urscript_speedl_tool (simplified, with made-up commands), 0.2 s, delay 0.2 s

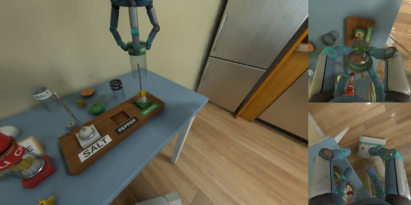R 355 3 222, 0 100 -1, -40 -1 -91, 49, tips 0 -31 123, 32 0 123, 0 31 123, -32 0 123. L -46 68 299, 0 100 -1, 99 0 14, 41, tips 0 27 123, 27 0 123, 0 -28 123, -27 0 123. Base. Head -13 42. Camera 1127, 0 67 74, 100 0 0

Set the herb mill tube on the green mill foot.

right: speedl(in_tool([0.000, 0.000, 0.000, 0.00, 0.00, 0.00]), a=5)
right: rq_move(154)
right: set_thumb([0.000, 0.000, 0.000])
right: set_index([0.000, 0.000, 0.000])
right: set_middle([0.000, 0.000, 0.000])
right: set_ring([0.000, 0.000, 0.000])
left: speedl(in_tool([0.002, 0.002, 0.170, 0.00, 0.00, 0.00]), a=5)
left: rq_move(201)
left: set_thumb([0.000, 0.000, 0.000])
left: set_index([0.000, 0.000, 0.000])
left: set_middle([0.000, 0.000, 0.000])
left: set_ring([0.000, 0.000, 0.000])
set_base([0.000, 0.000, 0.00])
set_head([0.00, 0.00])
